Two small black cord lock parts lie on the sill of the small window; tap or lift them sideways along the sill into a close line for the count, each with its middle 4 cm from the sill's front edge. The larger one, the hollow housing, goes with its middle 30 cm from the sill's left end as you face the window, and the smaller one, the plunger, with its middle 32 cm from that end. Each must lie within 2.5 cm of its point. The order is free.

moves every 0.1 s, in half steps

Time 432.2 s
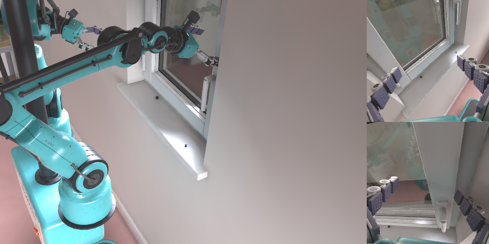C537 R532630523570536562552536422116e408616412 L440665580594531486485501401116e401605495

R498498499 L498498499
R499504497 L499504497
R499516497e500518500 L499516497e499518502
R498534496e500536500 L498534496e499536502
R498550496e500552500 L498550499e499550502
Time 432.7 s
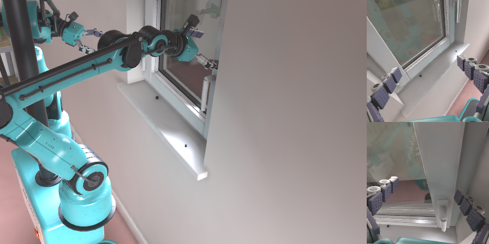C537 R532634523570536562551536422116e408618412 L440669580594531486485501401116e400607496

R499556497e500556500 L499556497e499554502
R499552497e500556500 L499552497e500556500
R499538497e500548500 L499536497e500550496
hold
hold
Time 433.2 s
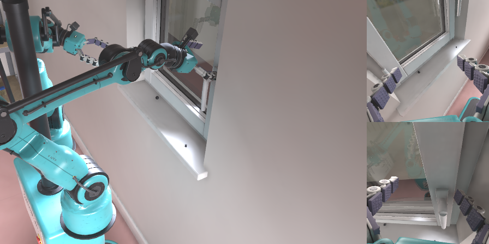C537 R532643523570536562551536422116e408628412 L440678580594531486485501401116e400617495

L498500496
hold
hold
hold
L509514501496496507488
L520532506489492514476
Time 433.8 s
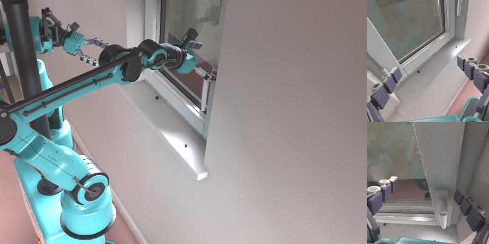C537 R532643523570536562551536422116e408628412 L441678580594531486485501401116e400618495

L532554509483488523500
L539570513479484529464
L544582513479480534500
L545588514480476535487
L544590516482472536500
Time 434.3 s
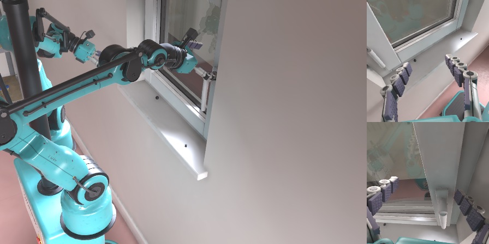C537 R532643523570536562551536422116e408628412 L449693583588547490497485401069e396618496

L544590516486470536487
L544588516489466536500
L544586516495464535487
L546580517501462532500
L548572518509460527495
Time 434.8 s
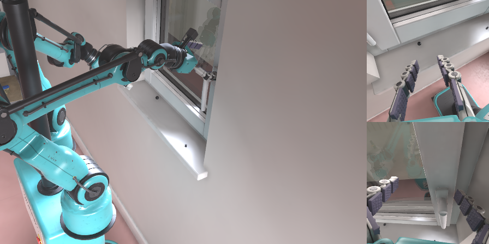C537 R532643523570536562551536422116e408628412 L458711587575567504523480405044e391617498

L555558518516460520500
L560542517523460512500
L569520511528464501500
L573500501530468490500
L568484493528478485500
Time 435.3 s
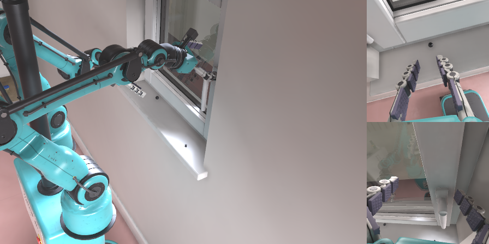C537 R532643523570536562551536422116e408628412 L471720590564570532549495413040e384617501

R497496498 L557476489523486482500
L538478489
hold
hold
L499496497501500498500
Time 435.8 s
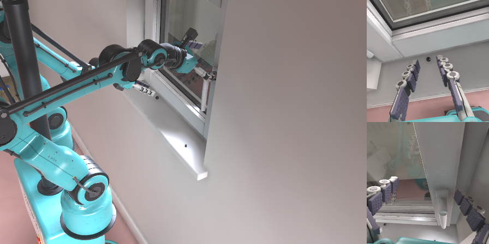C537 R532643523570536562551536422116e408628412 L478717589567561543554500416040e382617504

hold
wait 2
L499496497
L498494496
hold
hold
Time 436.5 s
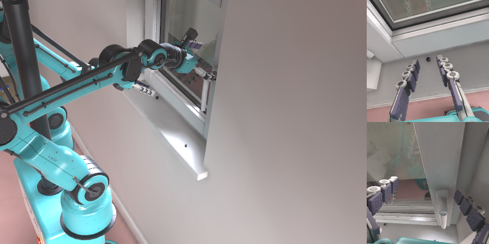C537 R532643523570536562551536422116e408628412 L478717589567560543554500416040e381617503

hold
hold
L510510506500500500493
L521526516500500500488
L533540523
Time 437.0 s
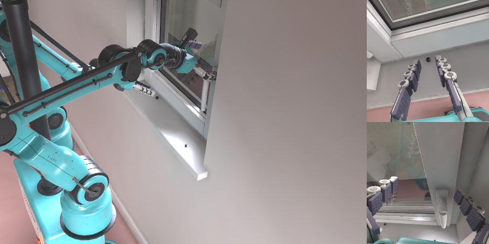C537 R532643523570536562552536422116e408628412 L479719590567560543554500416027e384616507

L538546526
L534540521500500500500
L527532517
L519522512
L512514507
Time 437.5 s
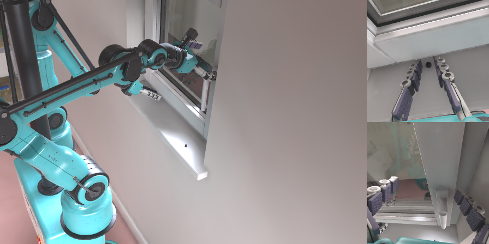C537 R532643523570536562551536422116e408629412 L486727594567560543554500416028e400615523

hold
hold
hold
hold
L499496497500500500483
hold
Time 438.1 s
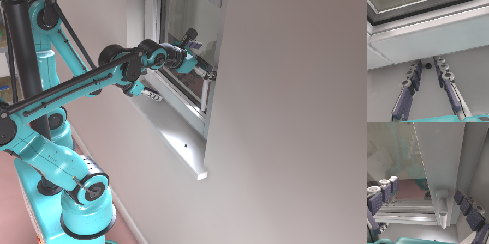C537 R532643523570536562551536422116e408629412 L487728595567560543554500416028e402615525

hold
L498498499
L498498499
hold
L498494499
L498488499
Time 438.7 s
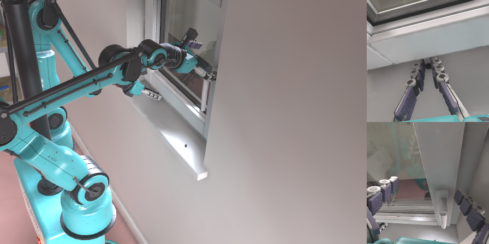C537 R532643523570536562551536422116e408629412 L487728595567560543554500416014e402615525

L499482494
L499478483
L499480478
hold
L499492490501500498500
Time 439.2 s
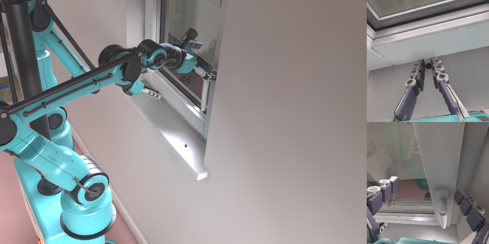C537 R532643523570536562551536422116e408629412 L487725592567560543554500416014e397615520

hold
hold
hold
L501496479500514500500
L502496459500526500500
L502494433500538500500
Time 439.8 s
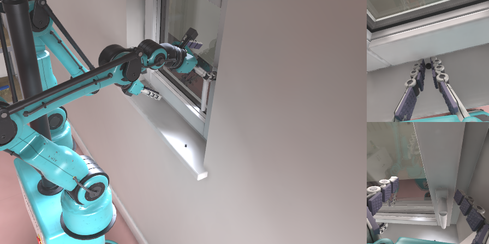C537 R532643523570536562551536422116e408629412 L487725590569560539549500413014e397615520

L502494414500542500500
L503494405500544500500
L503496405500544500500
L504500415500544500500
L503504428500542500500
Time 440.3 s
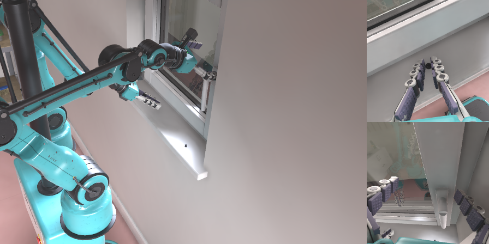C537 R532643523570536562551536422116e408629412 L488725574577561521525501403014e392615515

L502508449498530499500
L500512467498518499500
L499514483
L498510492
L499506497
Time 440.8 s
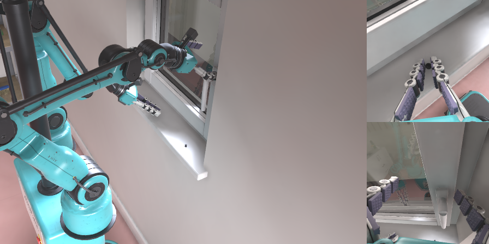C537 R532643523570536562551536422116e408629412 L488727566580560507509500400014e396615519

L499502497500500500510
L498498499500500500509
hold
hold
hold
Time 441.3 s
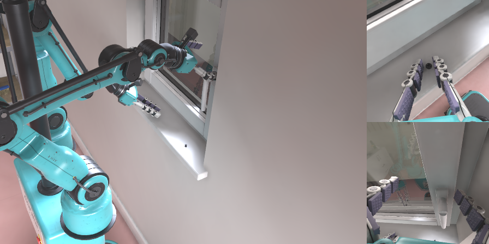C537 R532643523570536562551536422116e408629412 L488728566580560507509500400023e397615520

L499498497
hold
hold
hold
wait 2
L489482498
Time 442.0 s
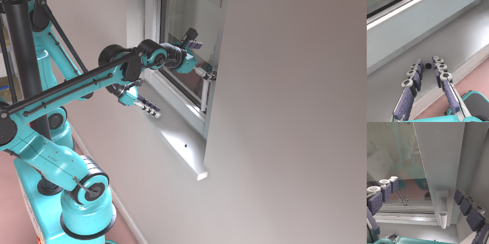C537 R532643523570536562551536422116e408629412 L489728566580560507509500400023e397615520

L484466492
L491456466500504500500
L508454434500510500503
L532462404500514500500
L549470385501514498508
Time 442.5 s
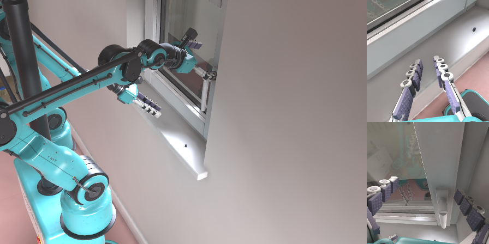C537 R532643523570536562551536422116e408629412 L490721556579561503504500400029e383616508

L560476375501516498500
L564480370501516498506
L564484370499516497500
L560488375499516497500
L552492391498518499503
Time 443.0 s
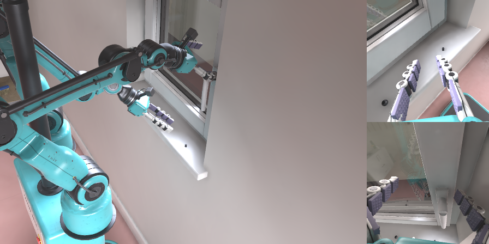C537 R532643523570536562551536422116e408628412 L502718534579561497495501400037e376617513

L540494414498516499500
L524496444498512499500
L510496469
hold
hold
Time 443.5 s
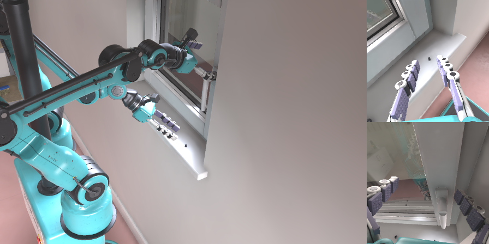C537 R532643523570536562551536422116e408629412 L507717522579561491488500401040e380616516

hold
hold
L514512497500502500491
L528526497500502500484
L542538493
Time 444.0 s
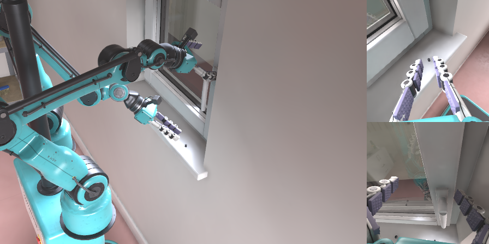C537 R532643523570536562551536422116e408628412 L509720522579560490487500401024e385615517

L548544492
L543540492
L533534493500502500500
L522522495
L513514499
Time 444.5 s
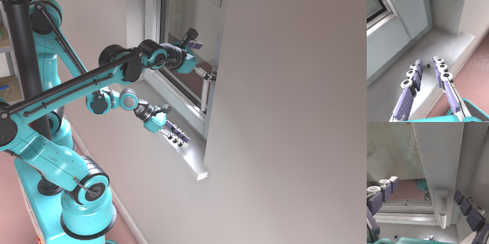C537 R532643523570536562551536422116e408629412 L517728521579560489486500401024e406615520

L506506499500500500500
hold
hold
hold
L498498499500500500483
hold
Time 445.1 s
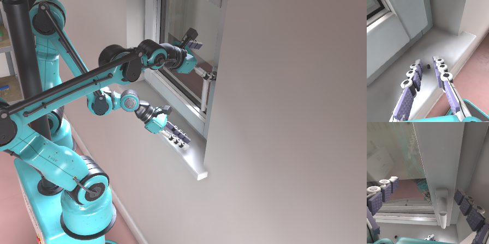C537 R532643523570536562551536422116e408629412 L518728521579560489487500401024e408615520

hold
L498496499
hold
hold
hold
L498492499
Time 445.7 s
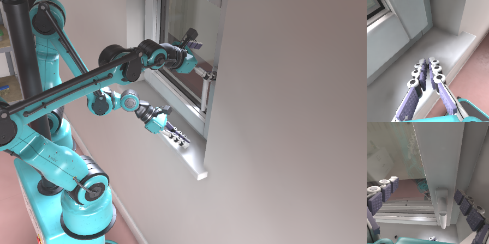C537 R532643523570536562551536422116e408629412 L518728521579560489487500401007e408615520

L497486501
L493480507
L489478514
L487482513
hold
